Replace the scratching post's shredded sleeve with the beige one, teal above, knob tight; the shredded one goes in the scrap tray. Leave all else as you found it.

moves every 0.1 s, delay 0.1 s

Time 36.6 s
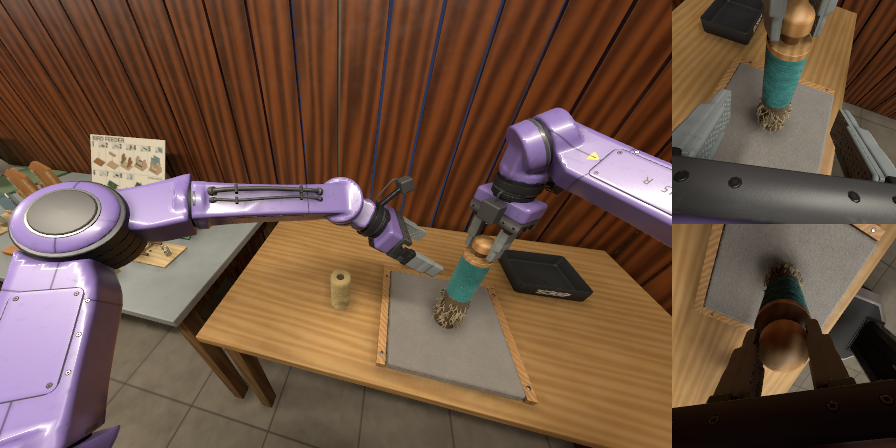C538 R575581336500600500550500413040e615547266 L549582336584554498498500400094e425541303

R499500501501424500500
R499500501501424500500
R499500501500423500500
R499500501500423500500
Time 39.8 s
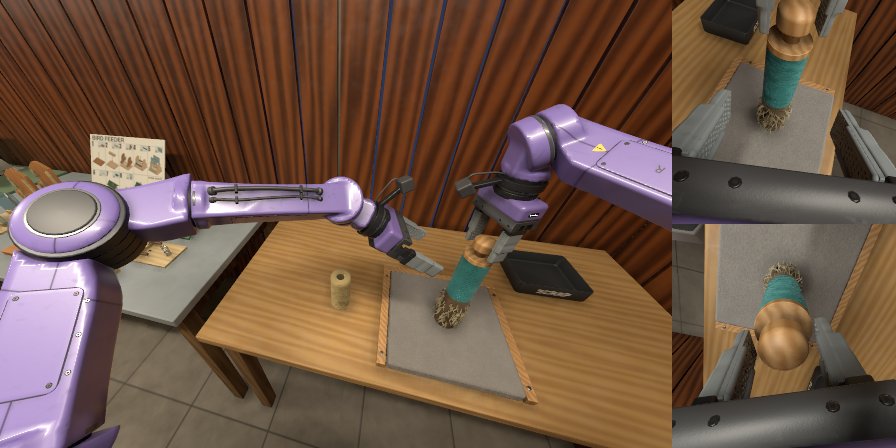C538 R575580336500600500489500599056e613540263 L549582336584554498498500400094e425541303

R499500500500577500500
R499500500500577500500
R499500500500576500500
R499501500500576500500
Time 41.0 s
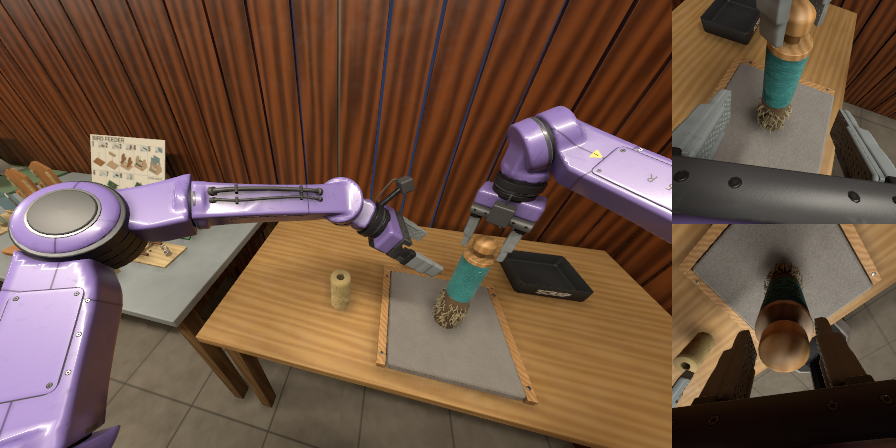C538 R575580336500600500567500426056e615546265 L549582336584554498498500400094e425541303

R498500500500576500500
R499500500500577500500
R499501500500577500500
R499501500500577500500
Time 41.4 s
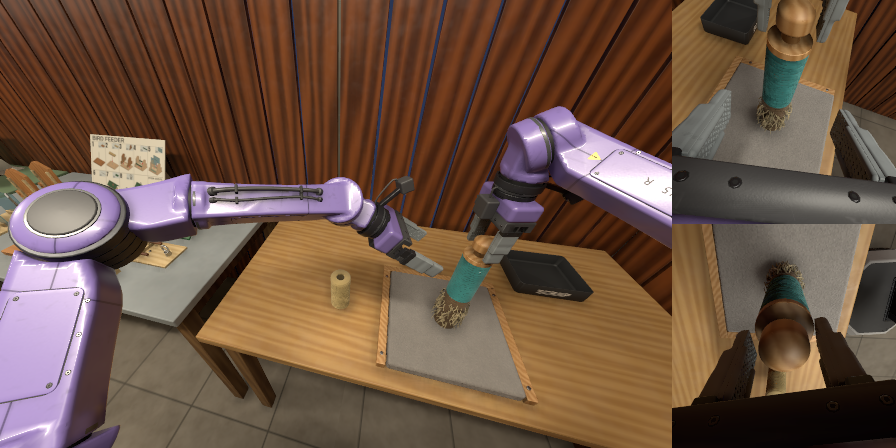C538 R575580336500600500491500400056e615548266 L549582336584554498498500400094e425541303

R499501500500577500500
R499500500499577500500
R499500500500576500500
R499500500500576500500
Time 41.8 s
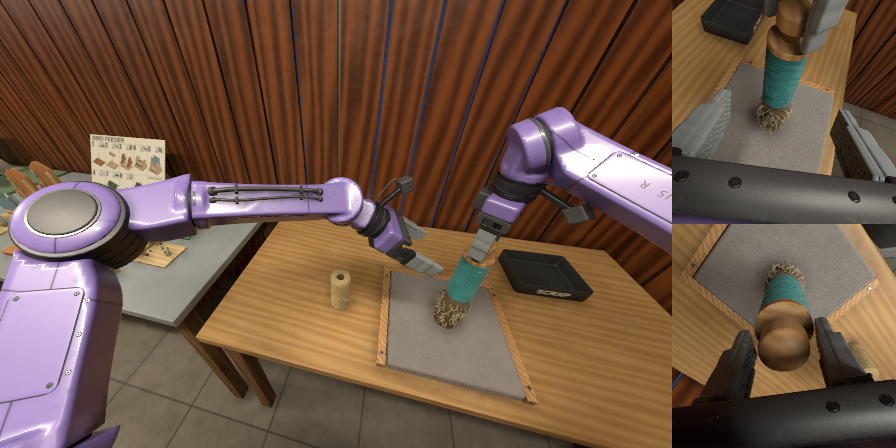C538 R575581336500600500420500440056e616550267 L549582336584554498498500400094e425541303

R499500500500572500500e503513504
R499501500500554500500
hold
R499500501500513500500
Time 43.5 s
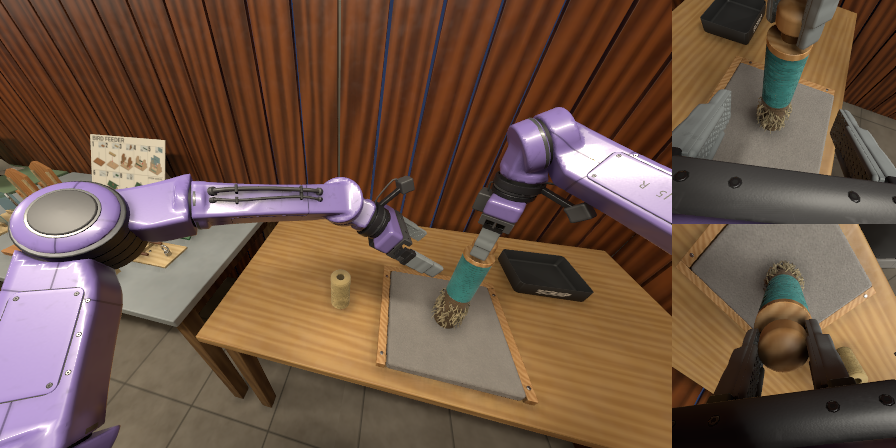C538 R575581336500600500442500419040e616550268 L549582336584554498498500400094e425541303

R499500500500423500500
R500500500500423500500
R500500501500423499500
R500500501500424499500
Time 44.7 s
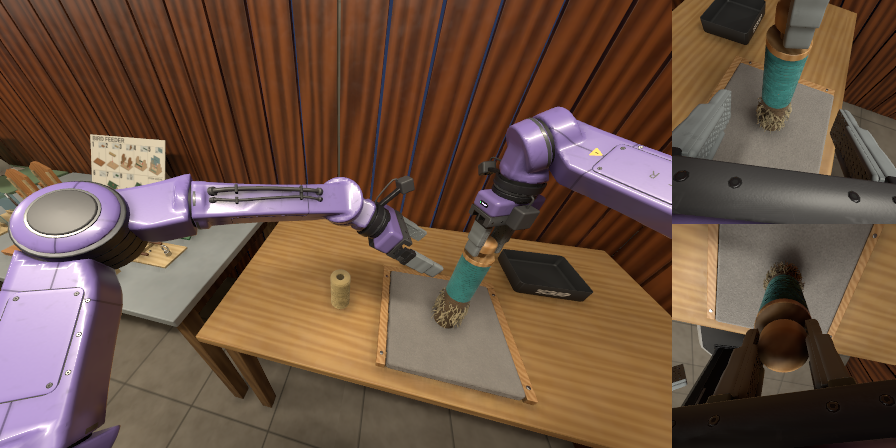C537 R575580336500600500595500531040e614543265 L549582336584554498498500400094e425541303

R498500501500424500500
R498499501500423500500
R498499501500423500500
R498499501500423500500
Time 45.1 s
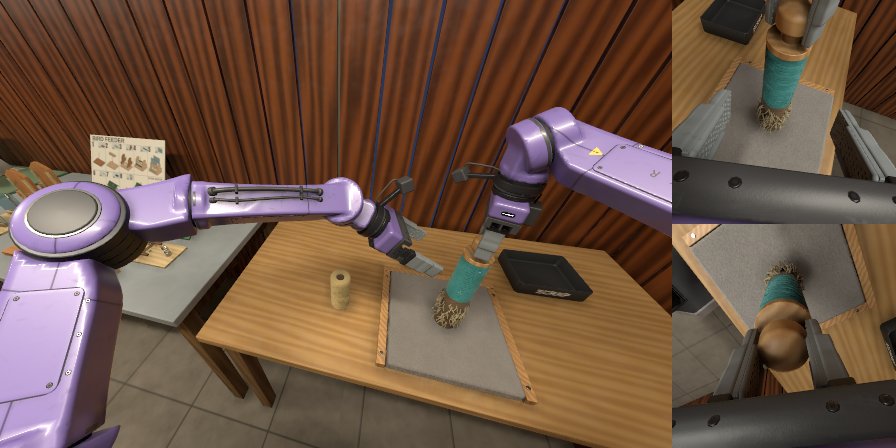C538 R575581336500600500542500591040e613542264 L549582336584554498498500400094e425541303

R498498501500423500500
R498498501500423500500
R498497501500423500500
R498497500500427500500
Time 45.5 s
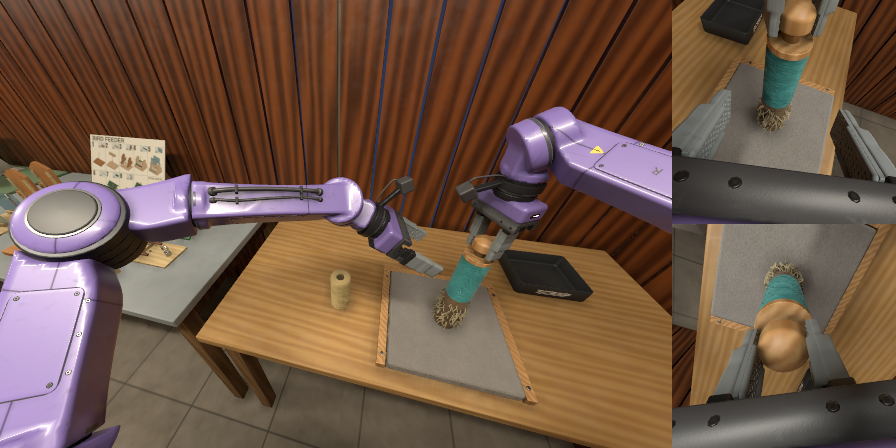C538 R575581336500600500460500592040e613540263 L549582336584554498498500400094e425541303

R498497500500447500500
R498497500500469500500
hold
hold
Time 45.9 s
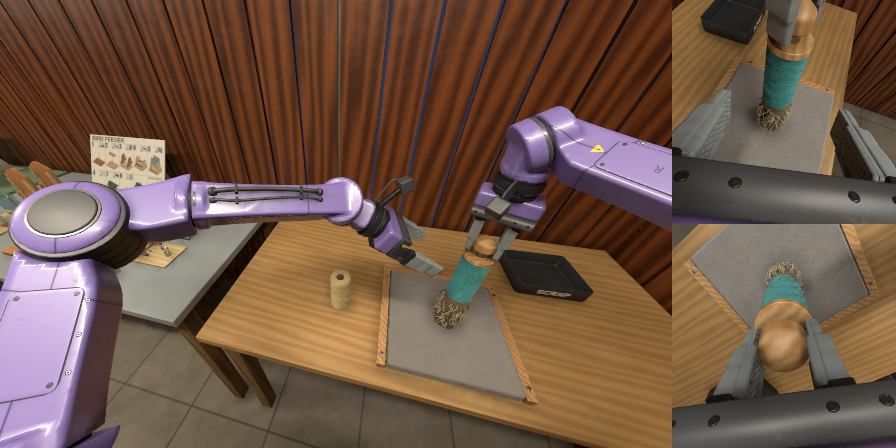C538 R575580336500600500418500557040e612539262 L549582336584554498498500400094e425541303

hold
hold
R498497500500500500516
hold
hold
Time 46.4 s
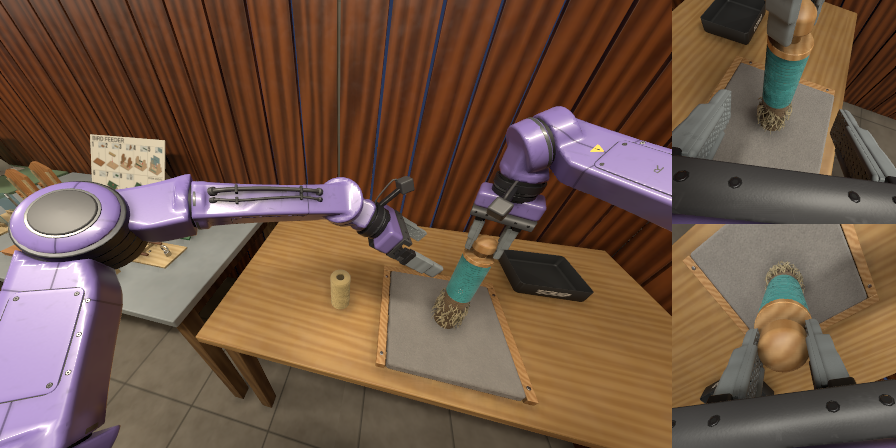C538 R575580336500600500417500555049e612539262 L549582336584554498498500400094e425541303

hold
R500501500500513500500
R499501500500535500500
R499501500500556500500
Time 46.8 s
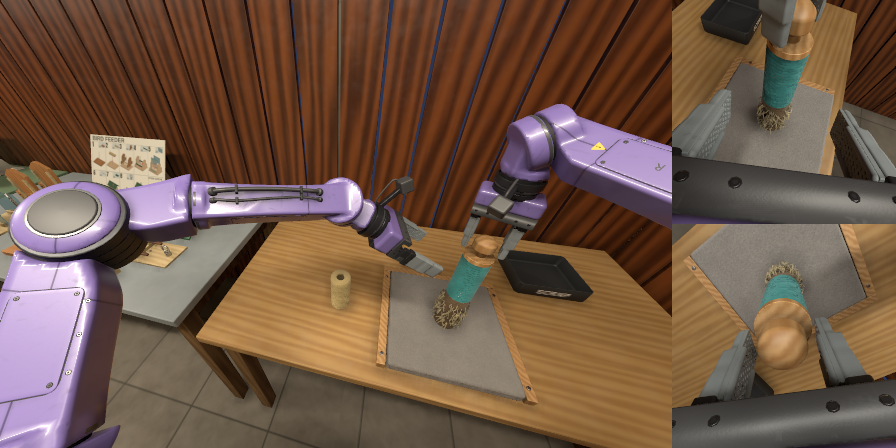C538 R575580336500600500418500557056e612539263 L549582336584554498498500400094e425541303

R499500500500569500500
R499500500500574500500e504508501
R499500500500576500500
R499501500500576500500
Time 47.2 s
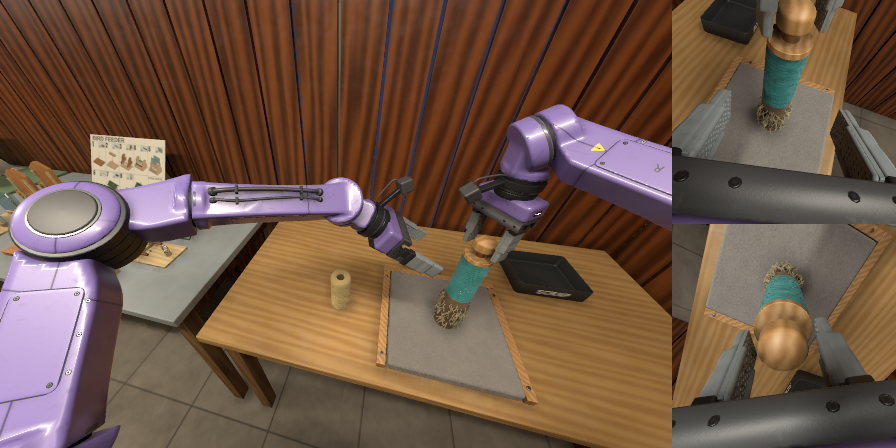C538 R575580336500600500470500595056e613540263 L549582336584554498498500400094e425541303

R499501500500576500500
R499500500500576500500
R499500500500577500500
R499500500500577500500
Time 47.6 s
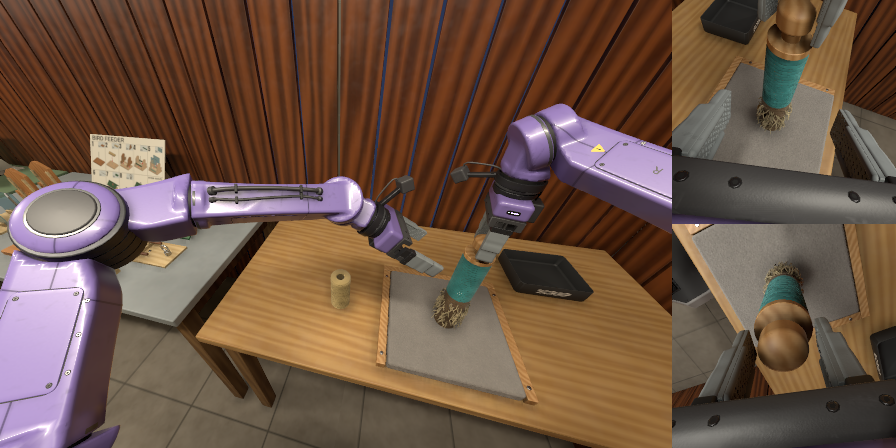C538 R575580336500600500550500587056e613541264 L549582336584554498498500400094e425541303

R499501500500577500500
R499501500500577500500
R499500500500577500500
R499500500500577500500
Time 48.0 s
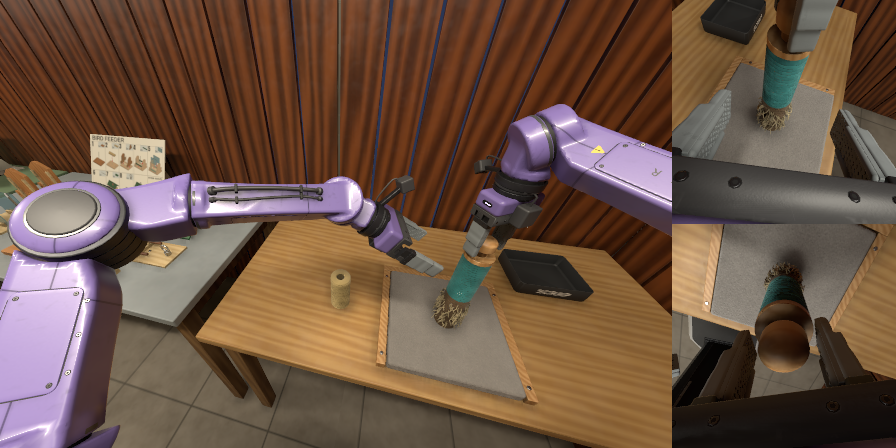C538 R575580336500600500598500521056e614543264 L549582336584554498498500400094e425541303

R499500500500576500500e504509503
R499500500500576500500
R499501500500576500500
R499501500500577500500
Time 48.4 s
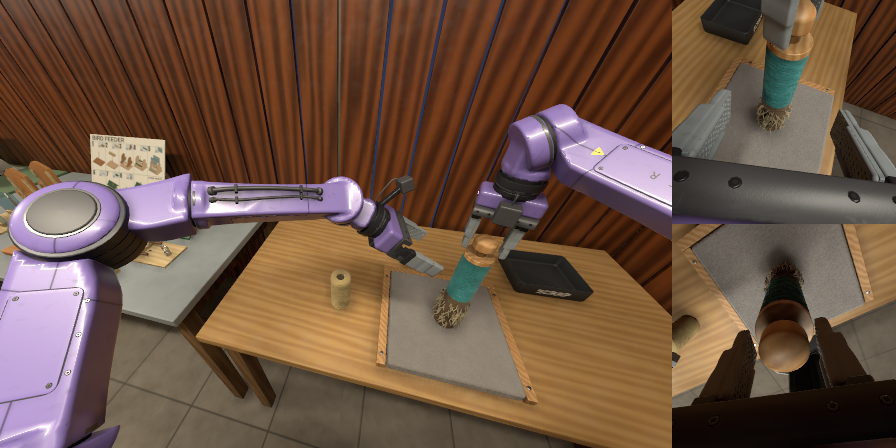C538 R575580336500600500581500442056e615545265 L549582336584554498498500400094e425541303

R498501500499577500500
R499500500499577500500
R499500500500577500500
R499500500500576500500
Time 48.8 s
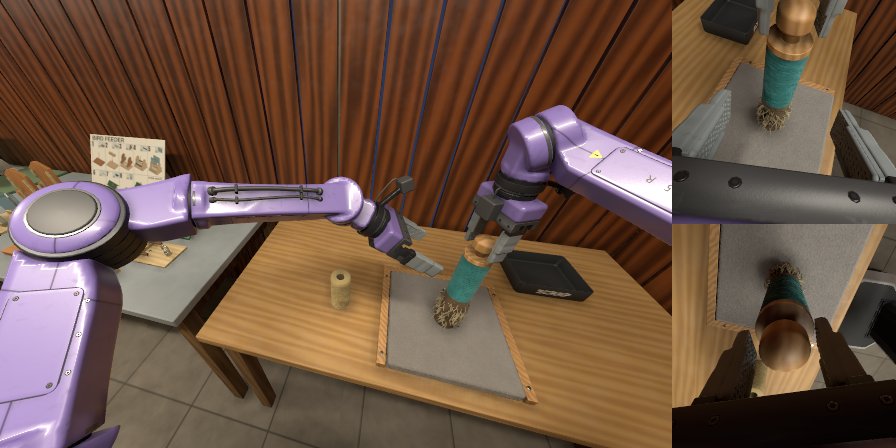C538 R575580336500600500512500401056e615547266 L549582336584554498498500400094e425541303

R499501500500576500500
R499501500500576500500
R499501500500577500500
R499500500500577500500
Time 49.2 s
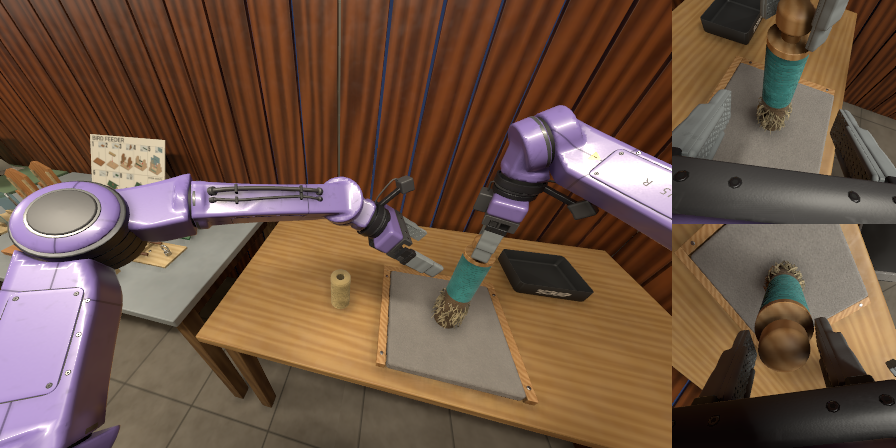C538 R575580336500600500434500424056e616549267 L549582336584554498498500400094e425541303

R499500500500577500500e503512504
R499500500500564500500
R499500500500542500500
hold
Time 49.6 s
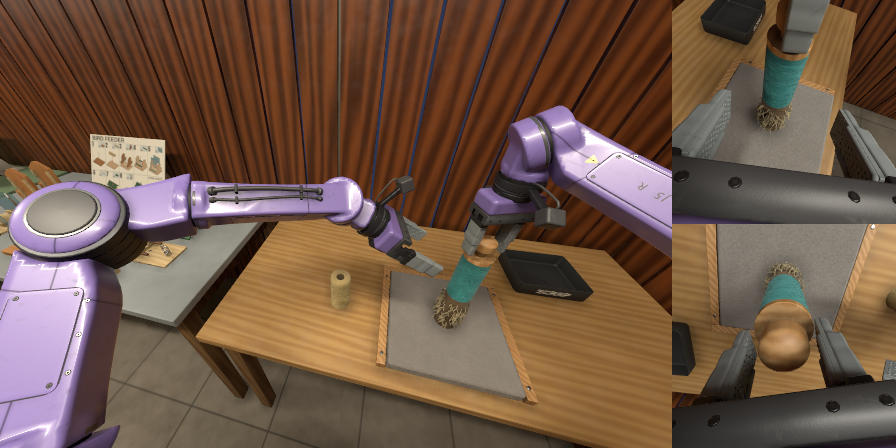C538 R575580336500600500400500496056e616552269 L549582336584554498498500400094e425541303

hold
R498500500500502500460
R498500500500500500460
R499501500500500500460
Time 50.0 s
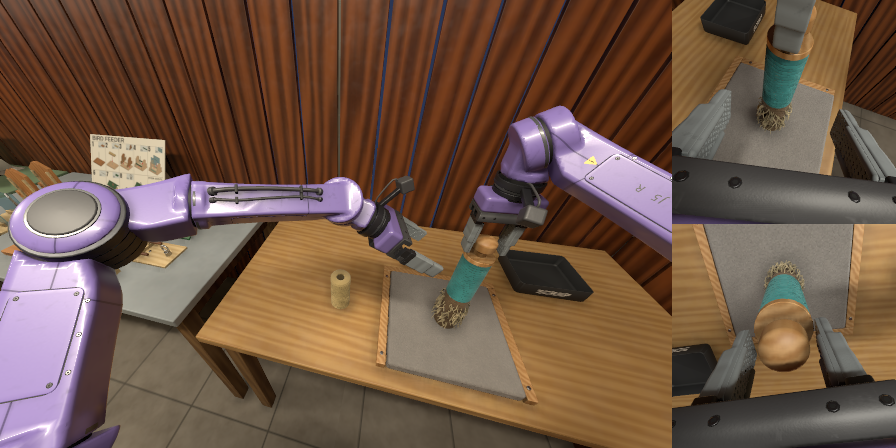C538 R575580336500600500401500514055e616553269 L549582336584554498498500400094e425541303

R499500500500500500490
R499500500500488500490
R499500500500466500490
R499500500500445500500
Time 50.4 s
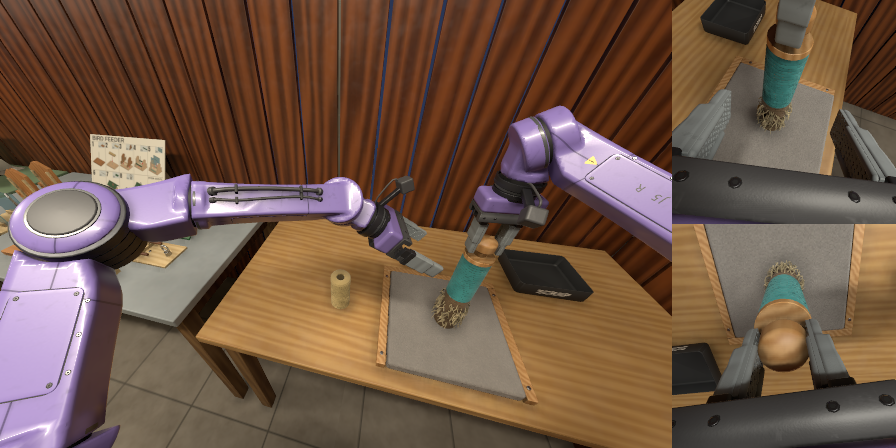C538 R575580336500600500400500509040e616553269 L549582336584554498498500400094e425541303

R499500500500433500500
R499500500500428500500
R499500500500426500500
R499500500500426500500
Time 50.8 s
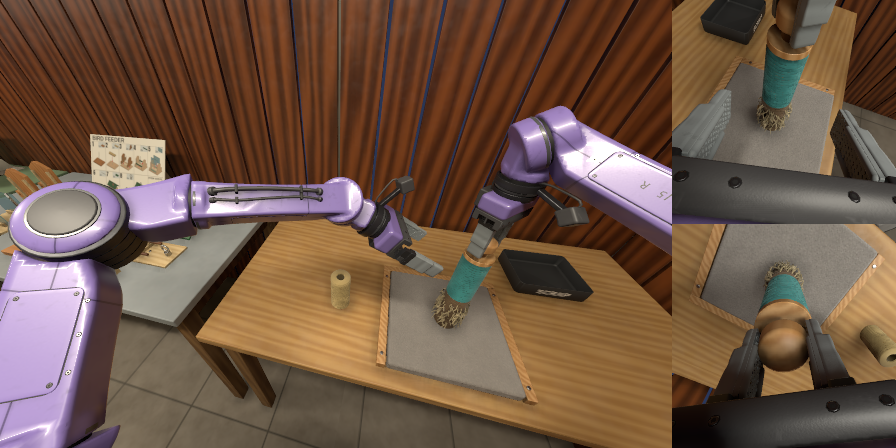C538 R575580336500600500418500442040e616551268 L549582336584554498498500400094e425541303

R499500500500426499500
R499500500500426499500
R499500500500426499500
R499500500500425499500
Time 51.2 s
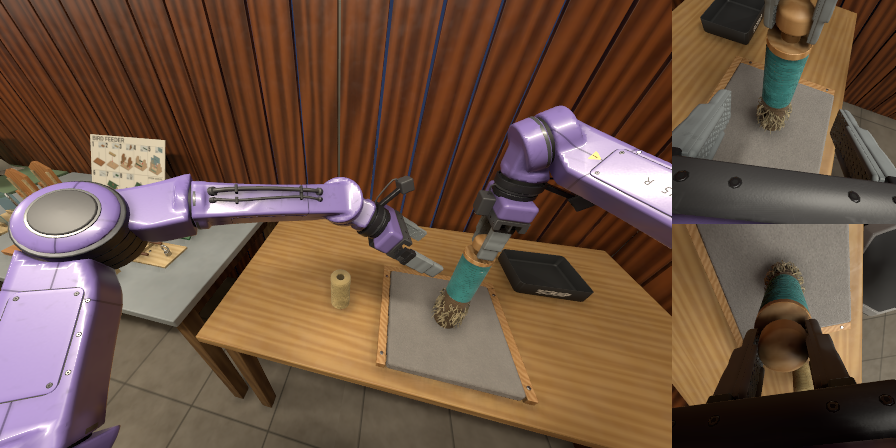C538 R575580336500600500485500401040e615548267 L549582336584554498498500400094e425541303

R499499501500425500500
R499499501500425500500
R499498501500426500500
R499498501500426500500
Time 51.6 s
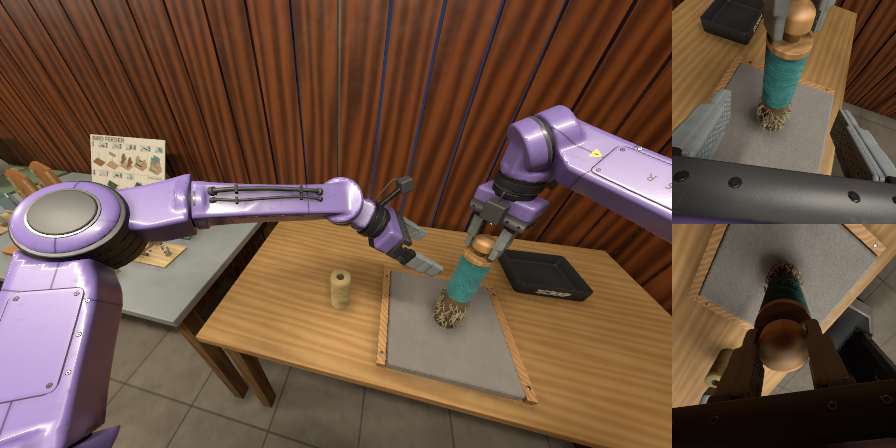C538 R575580336500600500562500421040e615545266 L549582336584554498498500400094e425541303

R499498501501426500500
R499499501501438500500
R499499501501459500500
hold
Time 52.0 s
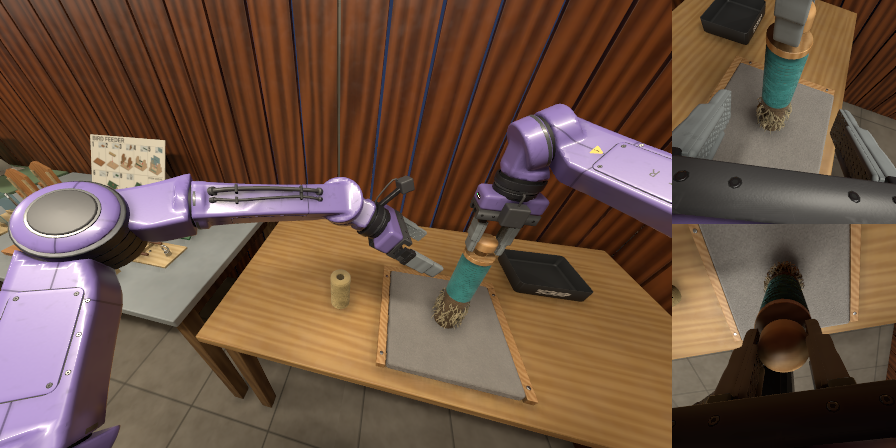C538 R575580336500600500599500484040e614543265 L549582336584554498498500400094e425541303

hold
hold
hold
R499490500
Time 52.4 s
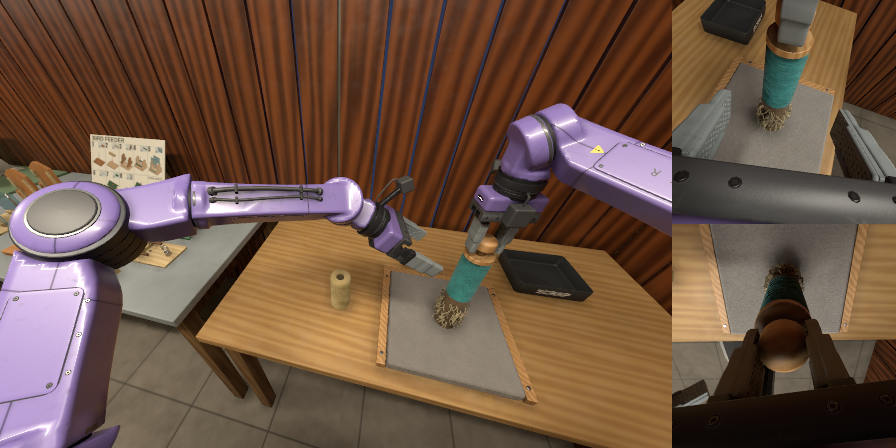C538 R575579336500600500600500496040e614543265 L549582336584554498498500400094e425541303

R499479501
R501469502500499500500
R506467504500497500500
R520477509500491500500
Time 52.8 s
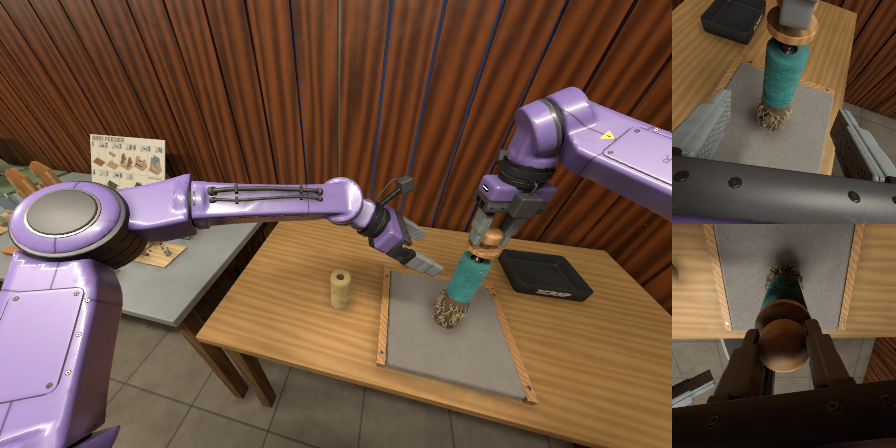C538 R575573336500600500600500496040e612540264 L549582336584554498498500400094e425541303

R535489517500485500500 L499500500
R549500523500479499500
R555507526500477499500
R556516526501476499500
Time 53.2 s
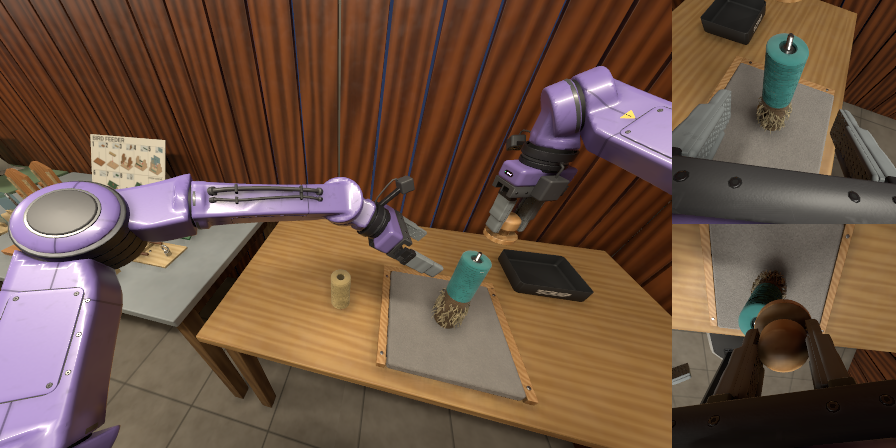C538 R586570342499600499599501512040e610538265 L549582336584554498498500400094e425541303

R553527525501477499500 L500500500
R544542521501481499500 L506500500
R533555516500486499500 L515501500
R520565510 L525501501
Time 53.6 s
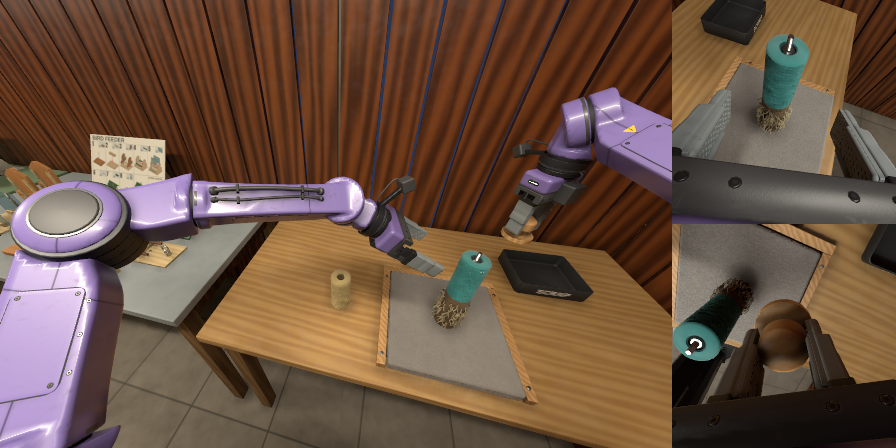C538 R602578349500600500594500535040e610541268 L550582336584554498498500400094e426541303

R510570505500496500500e521535499 L532501501500499500500
R503571501 L531501500
R500572500 L526501500
R499572499 L516500500501499499500
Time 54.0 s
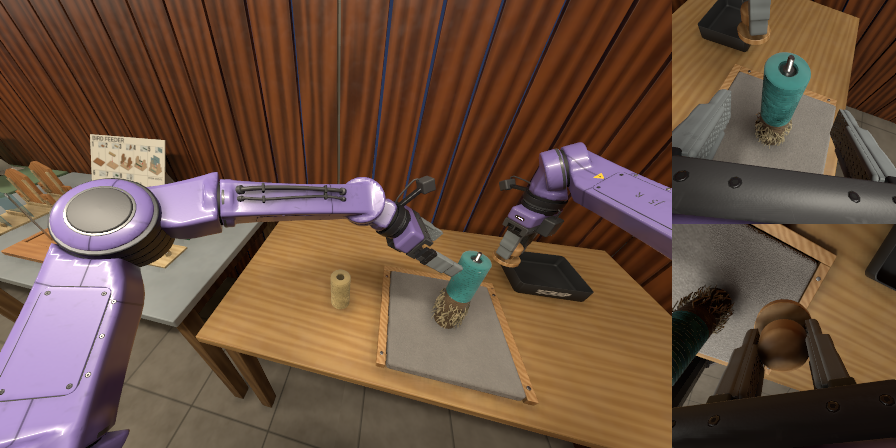C538 R606600351500600500592500540040e615551269 L559583336584554499499500400094e434541304

R498571500
R498570500
R499566500
R499556499
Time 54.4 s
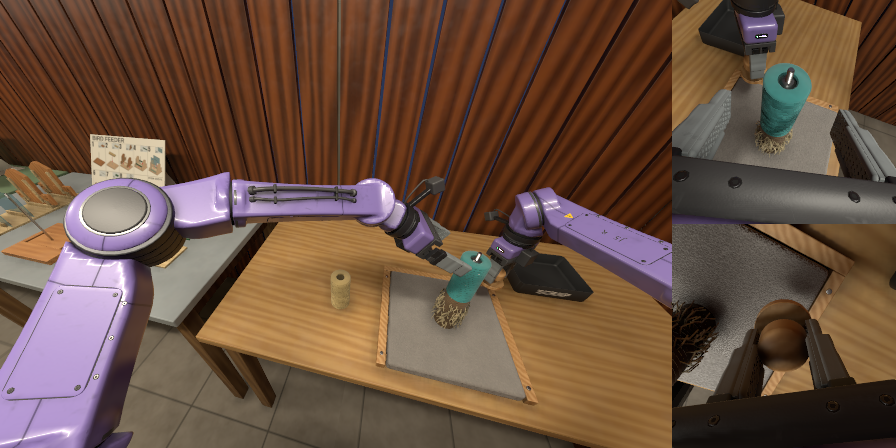C538 R606623351500600500592500540040e619560269 L562582336584554500500500400094e438541304

R499543499
R499526499
hold
R499504500
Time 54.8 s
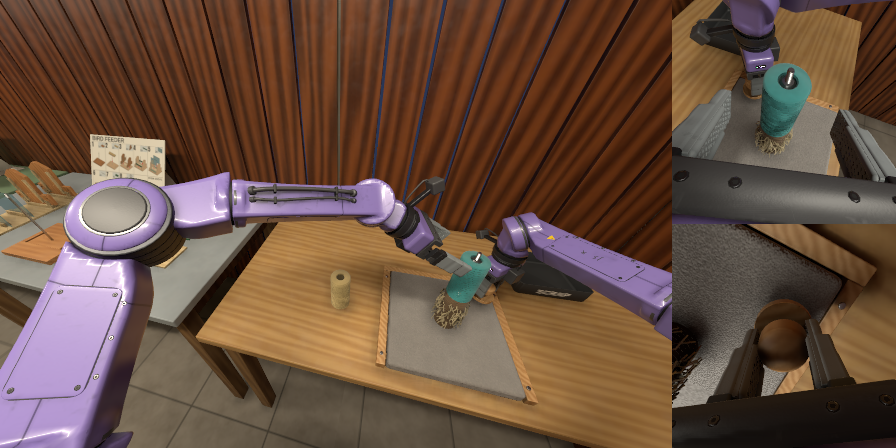C538 R606636351500600500592500540040e620566270 L562582336584554500500500400094e438541304

hold
hold
hold
L506507499
L513514499
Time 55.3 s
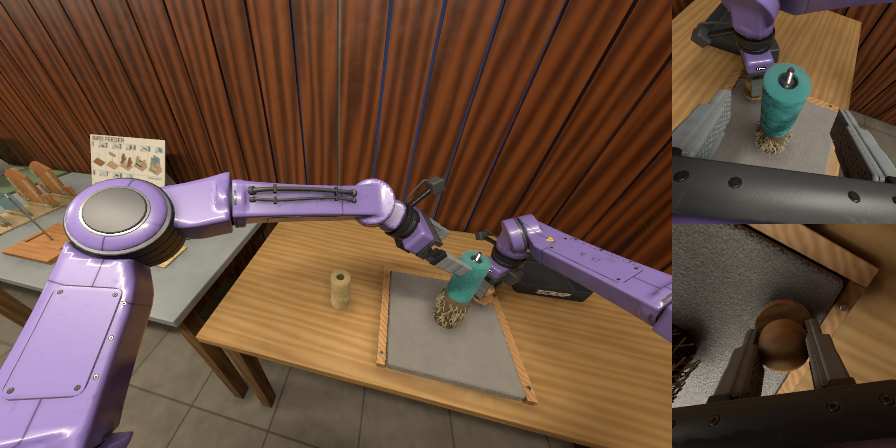C538 R606637351500600500592500540040e620567270 L562582336584554500500500400094e438541304

L524525499
R500501500 L531532499
R500505500 L535536499
R499510500 L534535498e537525506
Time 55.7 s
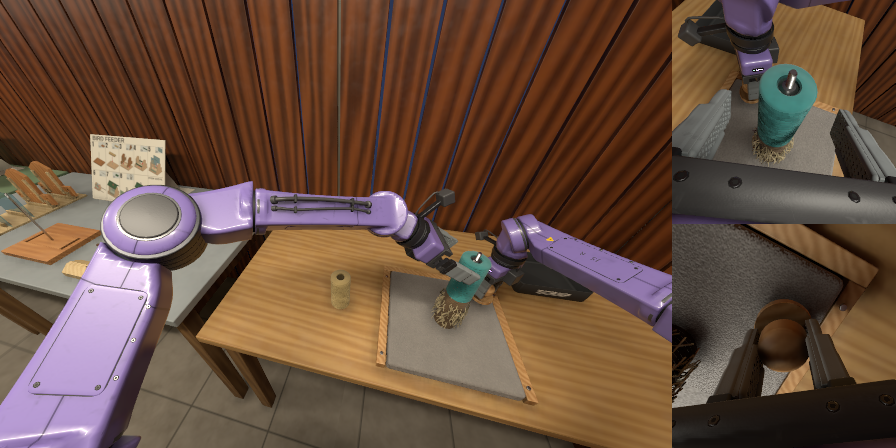C538 R606637351500600500592500540040e620567270 L570590336584554500499500400094e444544306

R499513500 L529528498
R499514500 L523520499
R499510500 L514511500
L507505500
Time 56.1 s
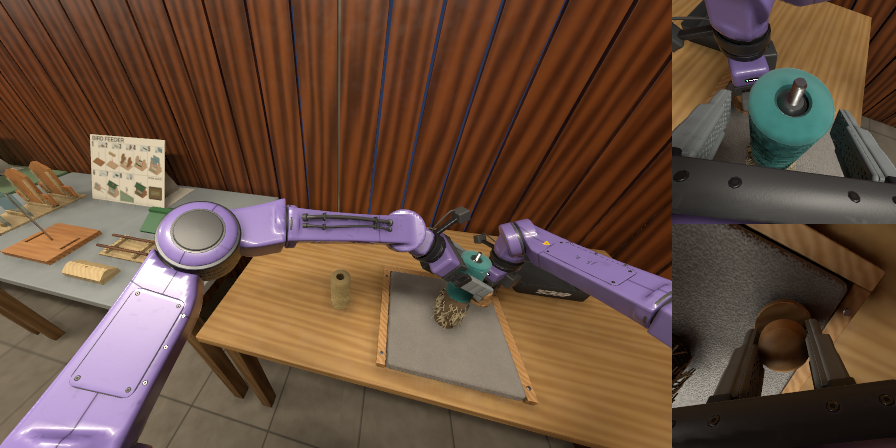C538 R606641351500600500592500540040e620568270 L579599336584554500499500400094e454550307

hold
R499501500500500500533 L500501500500500500460
L499501500500500500460
L499501500500500500460
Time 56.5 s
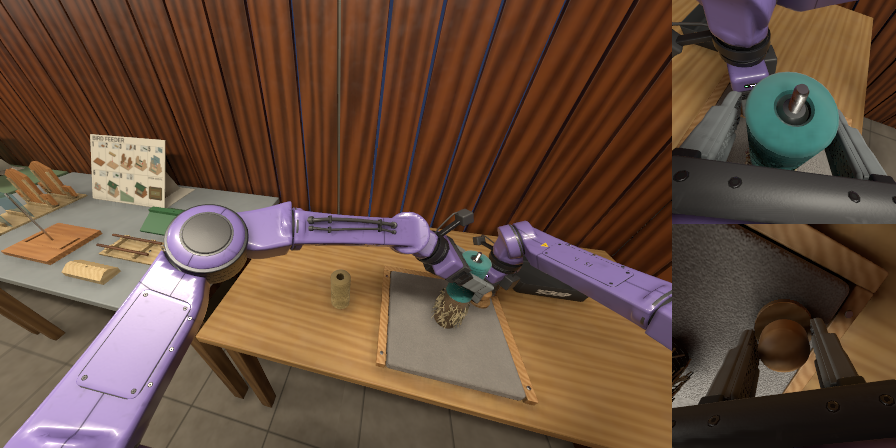C538 R606642351500600500592500540064e620569271 L581599336584554500500500400062e456552307

L499500500500500500490
R499498500 L499498500500500500490
R499489500 L499488500499500500490
R499476499501500500521 L499474500499500500490
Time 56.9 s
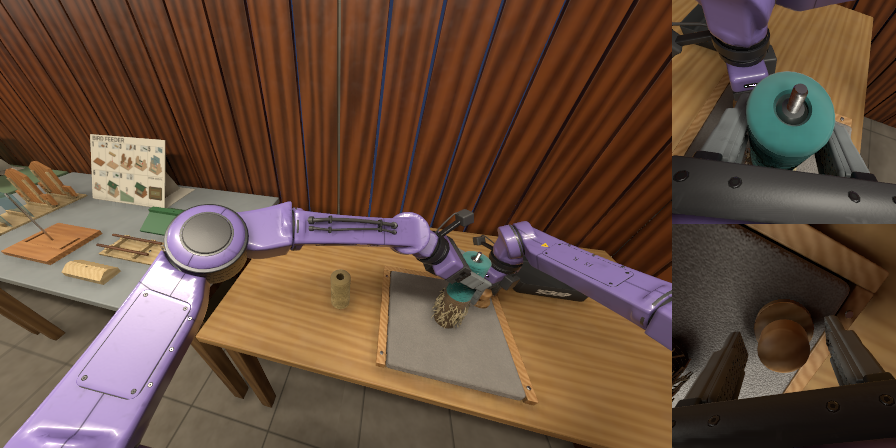C538 R606642351500600500592500540073e620569271 L581599336584554500499501400057e456552307

R498461495502499501500 L499456500
R496451487505498502500 L499443501
R492454475510496505500 L499435501
R488464462514495508500 L499431501e504476486
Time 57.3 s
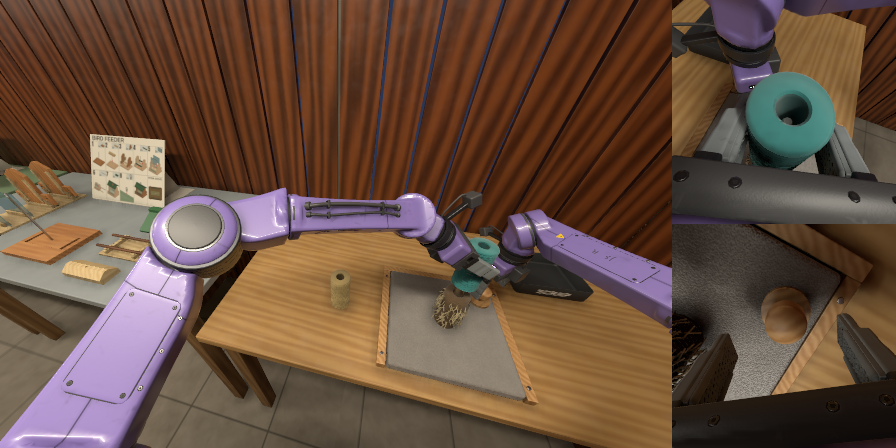C538 R606630349498600503591500541094e621565267 L581587336584554499499499400057e456547305

R486475453518493510500 L499429500e505478485
R484481448519492511500 L498431502501499499500e507480485
R484483447520492511500 L494439511501497499500e508485488
R483483447520492512500 L489451524500495499500
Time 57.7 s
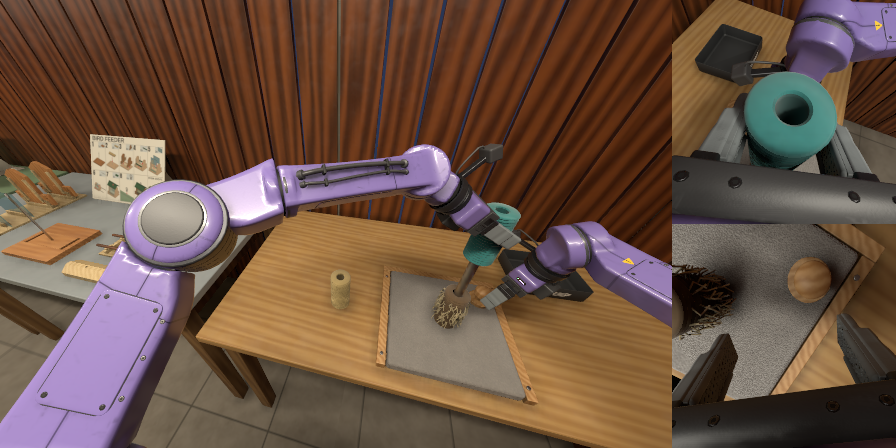C538 R602621335488597521588501548094e631568246 L580566336584554500500500400059e457539301

R482483451520493512500 L483470542500491500500
R481484456520493512500 L478488557500488500500
R479487467520494512500 L475507565500486500500
R478489478520494512500 L475522565500486500500
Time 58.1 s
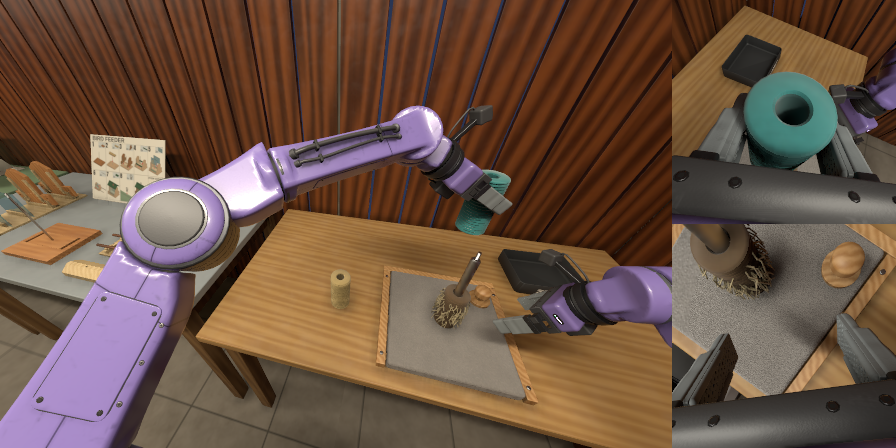C538 R597616320473588540584500554094e634579221 L576556349584554508509500400060e459538299

R476491493520496513500 L478540554500488500500
R474493505520497513500 L483555541500491500500
R473495517519498514500 L489566525e492524516
R473496524518499513500 L494572512e492526516
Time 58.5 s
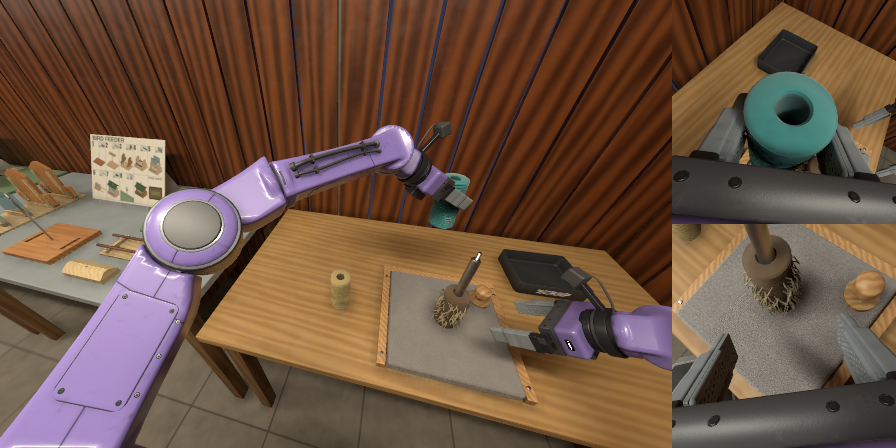C538 R590613317460572556581499558094e631589207 L569568366582554518521500402060e458543303

R477498525515499511500 L497574504e493529515
R482499522512500509500 L498575501
R489499515508500506500 L499575499
L498575499
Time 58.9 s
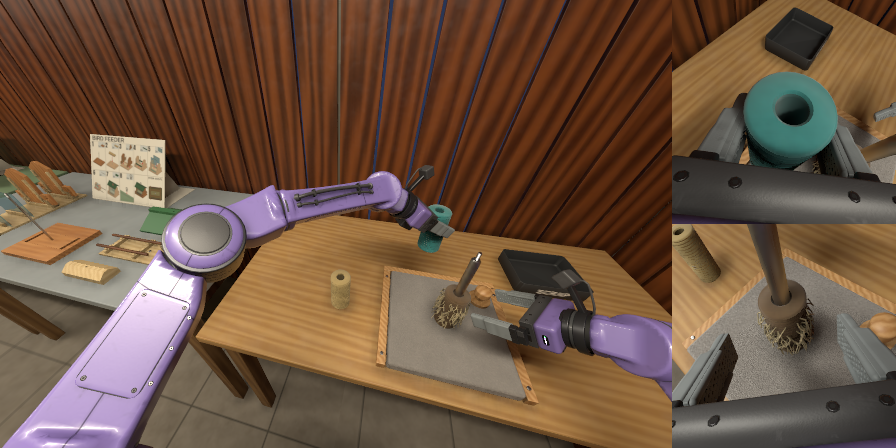C538 R583612325452557566581500559094e631590207 L569591368582554519522500403060e455551308

L498573499
L498570499
L499559499
L499546499
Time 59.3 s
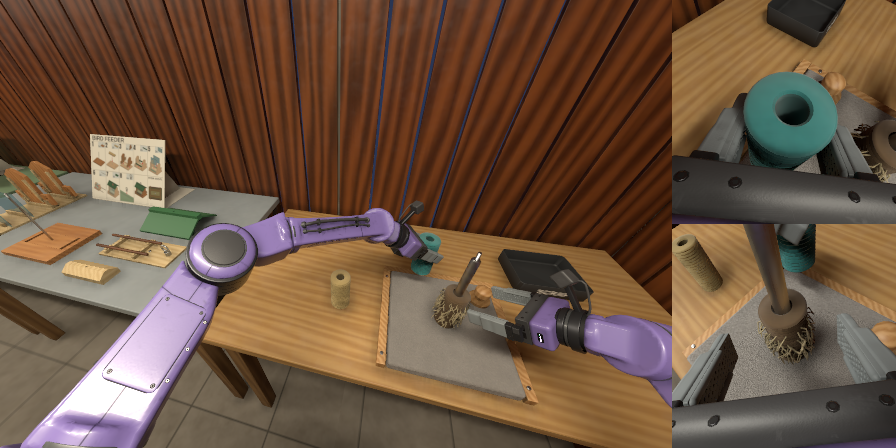C538 R583612326451554568581500559094e631591208 L569614368582554519522499403060e455562311

L499528499
L498514499
hold
hold
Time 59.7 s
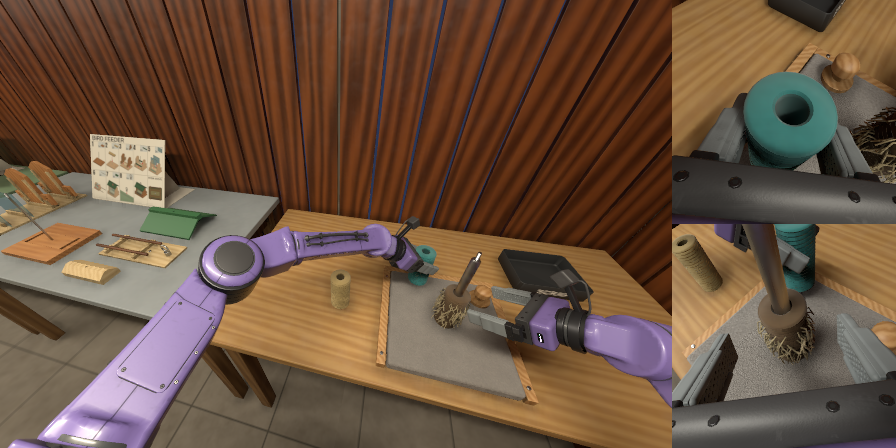C538 R583612326451554568581500559094e631591208 L569624367582554519522500403060e456569312

L499500500
hold
R496504503
R493510508
R488519515
R483528523
